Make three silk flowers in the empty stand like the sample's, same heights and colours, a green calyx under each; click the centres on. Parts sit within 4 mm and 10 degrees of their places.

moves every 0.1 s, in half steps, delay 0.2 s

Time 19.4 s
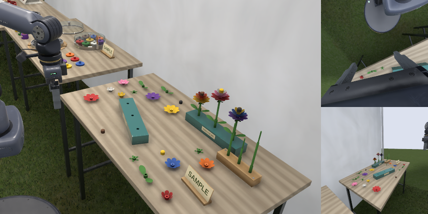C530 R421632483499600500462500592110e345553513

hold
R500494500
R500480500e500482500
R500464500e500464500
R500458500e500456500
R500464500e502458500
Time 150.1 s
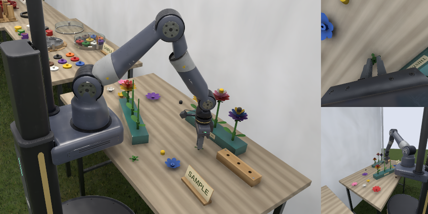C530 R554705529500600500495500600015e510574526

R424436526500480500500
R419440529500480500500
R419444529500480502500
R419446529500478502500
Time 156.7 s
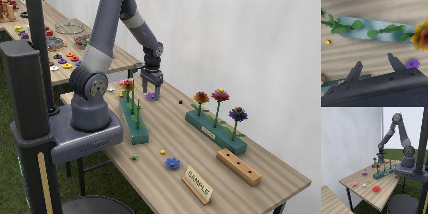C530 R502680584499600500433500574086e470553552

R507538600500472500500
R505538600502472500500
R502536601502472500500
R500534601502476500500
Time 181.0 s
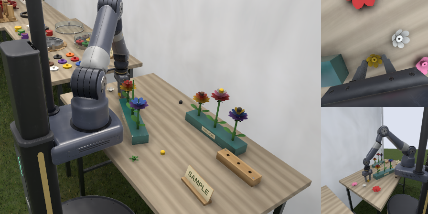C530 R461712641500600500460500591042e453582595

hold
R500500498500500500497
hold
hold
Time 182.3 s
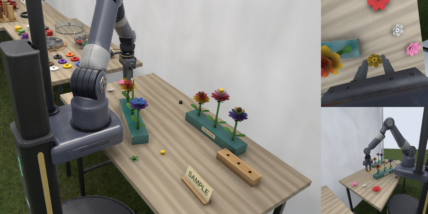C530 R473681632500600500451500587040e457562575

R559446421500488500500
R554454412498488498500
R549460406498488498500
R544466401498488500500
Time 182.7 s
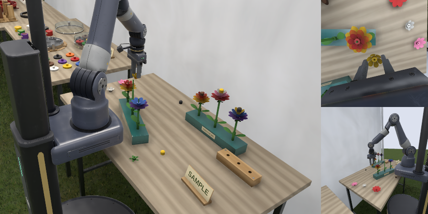C530 R485670615500600500444499583040e459553559

R540470398500488500500
R534474396500488500500
R529478393498488498500
R525480390498490498500
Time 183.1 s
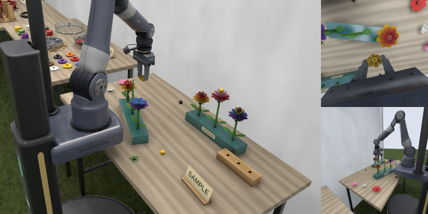C530 R493663593499600501436499577040e457547542

R519484390498490500500
R513486389498490500500
R506490394498492500500
R502494411498494500500
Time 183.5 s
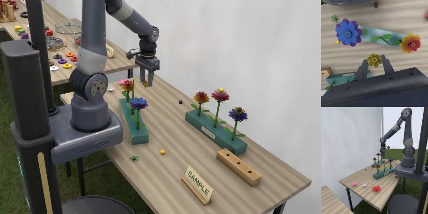C530 R496659569500600500430499572040e449543527

R501496434
R501498464
hold
R502500498
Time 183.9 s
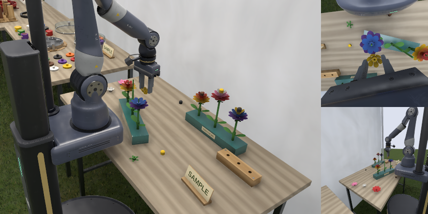C530 R496658555499600500428499570040e442543521

hold
R498500498
R487500490
R476502481
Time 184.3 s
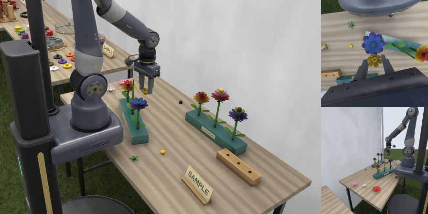C530 R496658555500600500428500570040e442543521

R471504476
R475506478
R484506486
R491506493
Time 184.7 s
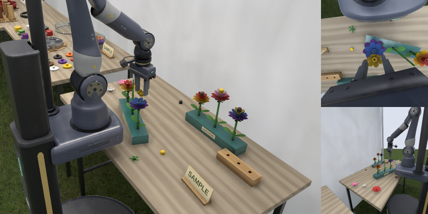C530 R490659550500600500428500570040e437543518

R496508497
R498510498
R500514498
R502514500
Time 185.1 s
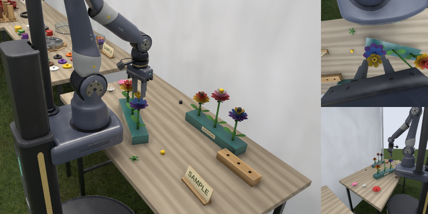C530 R489661550500600500428500570040e437543518

R502508500
hold
hold
R500510498
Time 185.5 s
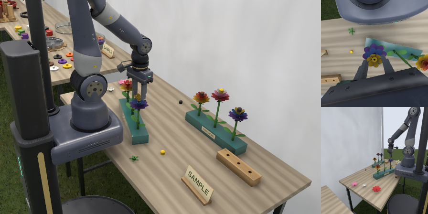C530 R489663550500600500428500570040e439543519

R500520498
R500516500
R500506500500500500507
hold
hold
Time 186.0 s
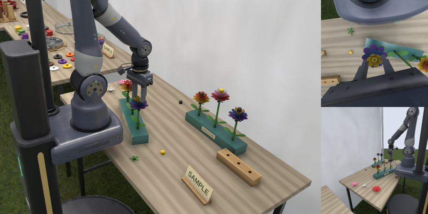C530 R489666550499600500428500570040e442543521

hold
hold
hold
hold
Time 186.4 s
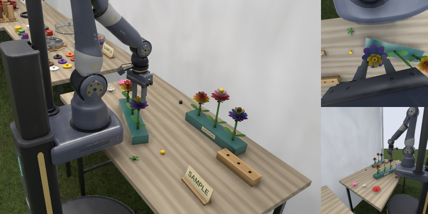C530 R489666550500600500428500570047e442543521

hold
hold
R500502500
hold
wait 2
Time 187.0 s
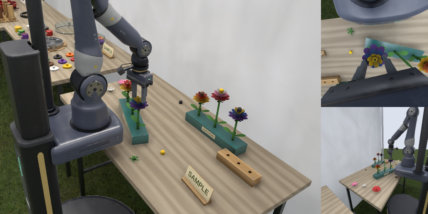C530 R489666550500600500428500570047e442543521

R502478502
R505462507500500500497
R517470526500502500500
R532490549500504500497
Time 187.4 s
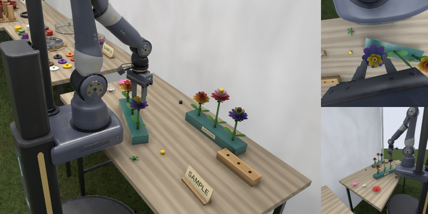C530 R489663550500600500428500570045e439543519

R545512569500504500500
R551528582502506500497
R555538588502506500500
R555542588500506500497
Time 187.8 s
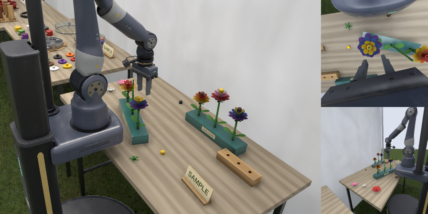C530 R497662561500600499430500572038e452544528

R553542584500508500500
R553544586502508498497
R553544586502508498500
R553544584502508500497
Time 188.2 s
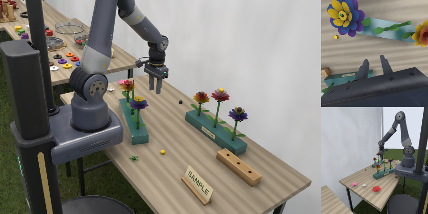C530 R509672580499600499434500575032e469550545

R555544584502508500500
R553542582502508498497
R553544584502508498500
R553544586500508498500
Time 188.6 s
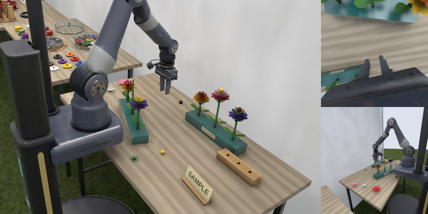C530 R521681598499600500439500579026e481562560

R553544586500508500500
R551544582502506500500
R550546579502506498500
R546546575502506498500
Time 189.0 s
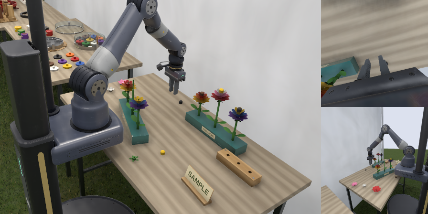C530 R533691617499600499444500583026e491577573

R536546559
R525540536502502500500
R512524516
R504506503500502498500
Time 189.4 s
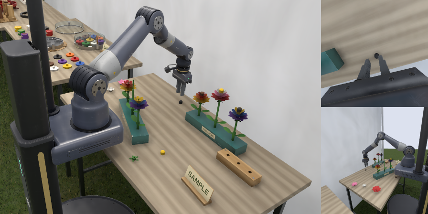C530 R543702631500600500446500584026e497593582

hold
hold
hold
hold
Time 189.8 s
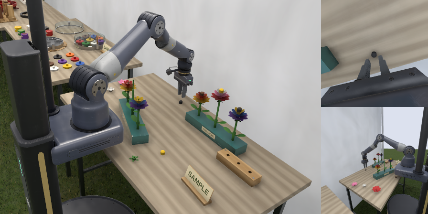C530 R544704632500600500447501585026e497594582

hold
R500496498
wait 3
R499516496
R499532496
R499536496502500502500
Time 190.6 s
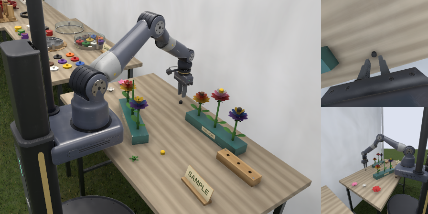C530 R544704632500600500447500585026e497595582

R498530498
R501522496
R501514496
R500506498
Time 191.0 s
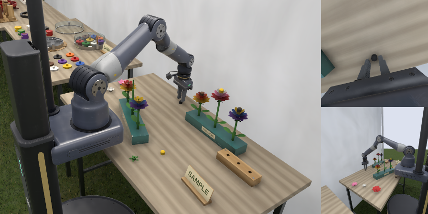C530 R543712632499600500447499585026e499599583

R498504498
hold
hold
R500498498500500500474
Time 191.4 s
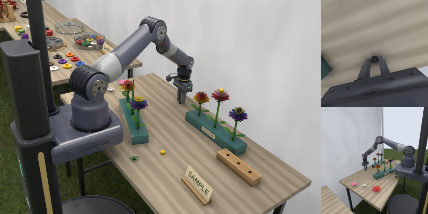C530 R543713631499600500447499585026e499600584

hold
hold
hold
hold
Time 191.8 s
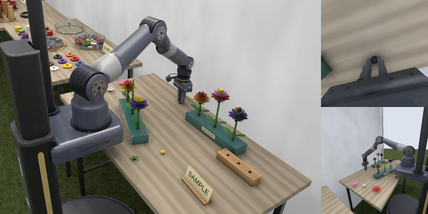C530 R544713631499600500447499585017e499600584

hold
R499476496
R495452489
R484436468500502500500
R471436444500506500500
R464438426500508500500
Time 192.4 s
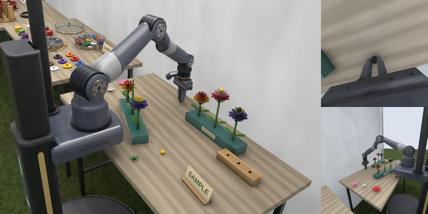C530 R543707630500600501447499585017e497592581

R459444416500508500500
R457450413498508500500
R457452413498508502500
R457454415500508502500
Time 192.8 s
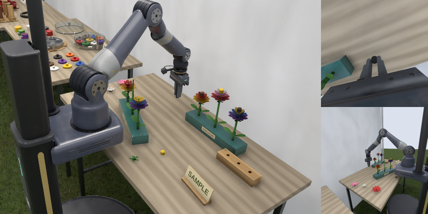C530 R534694614500600501452499588017e490574570

R455454413500508500500
R453454413498508500500
R453454413498510500500
R453454413500510502500
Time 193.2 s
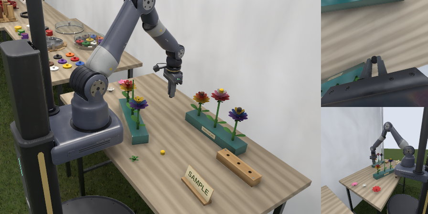C530 R524685596500600501458499591017e481560557

R455456413500508502500
R455454415500508500500
R453452415498508500500
R453454417498508500500
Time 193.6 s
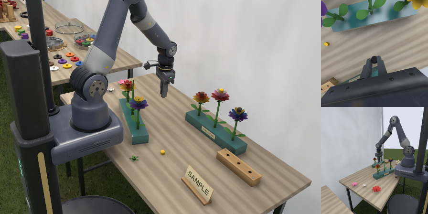C530 R514675578500600501464499593017e469550542

R452454419500508502500
R452454421500508502500
R456458425498506500500
R466470441498504500500
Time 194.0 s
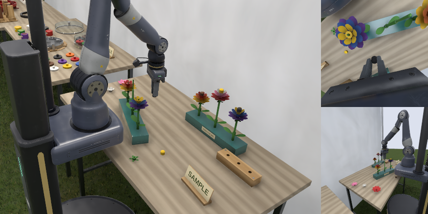C530 R503665561500600501470499595017e452544527

R475484458
R487494478
hold
hold
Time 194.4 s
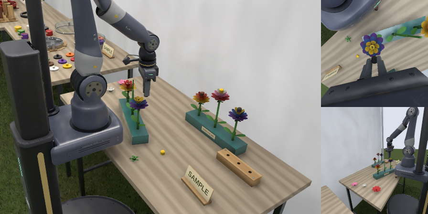C530 R495659550500600501472500596017e441543520

hold
hold
hold
R502502500
hold
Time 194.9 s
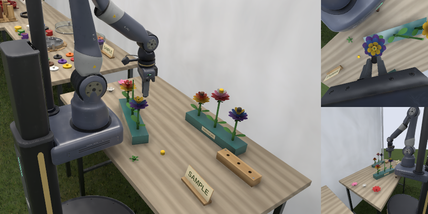C530 R495659550500600500472500596017e441543520

hold
hold
R488500500
R474502498
R470504498
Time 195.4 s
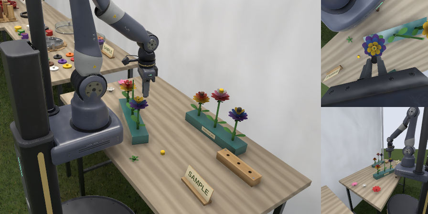C530 R495659550500600500472500596017e440543520

R474506497
R484506498
R492506499
R498508500
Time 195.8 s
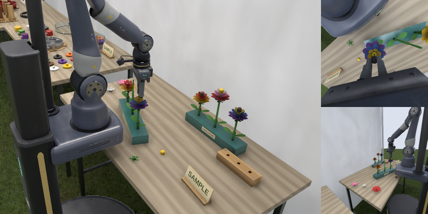C530 R489660550500600500472500596017e437543518

R500510500
R500510500
R500510500
hold
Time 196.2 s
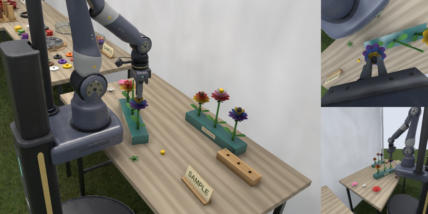C530 R489662550500600500472500596017e439543519

R500502498
hold
hold
R502506500
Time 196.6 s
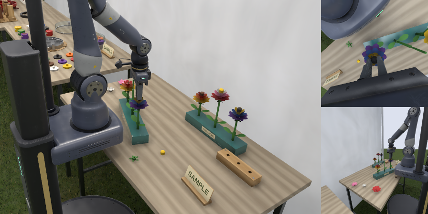C530 R489664550500600500472500596017e440543519

R502512500
R500516500
R498522498
R498524498
R498518498
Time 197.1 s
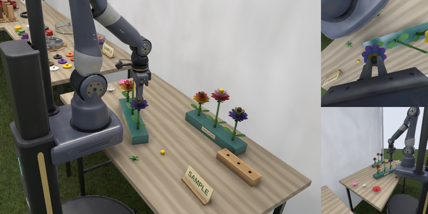C530 R489665550500600500472500596017e441543520

R496508497
R496498497
R498490498
R500486500
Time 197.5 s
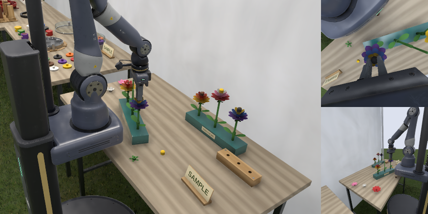C530 R489665550500600500472500596018e440543520

R500490500
hold
hold
R500504498
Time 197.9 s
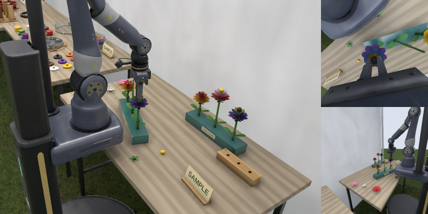C530 R489663550500600500472500596018e439543519

R500508498
R500506500
R500504500500500500510
R500502500500500500505
